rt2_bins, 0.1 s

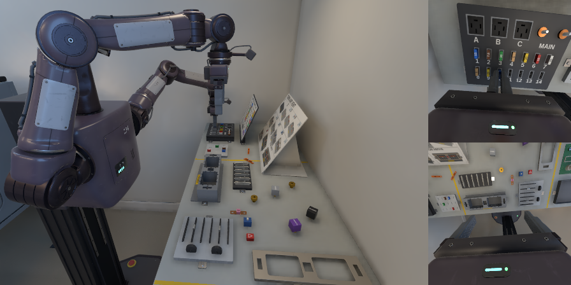R 437 80 355, 0 0 -100, 0 -100 0, 110. L 363 701 55, 0 0 -100, 0 -100 0, 4. Base. Camera 481 -571 536, -9 90 -43, 100 9 -2

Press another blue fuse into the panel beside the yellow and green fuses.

0 128 128 128 128 128 128 0 128 127 124 128 128 128 254 128 128 128
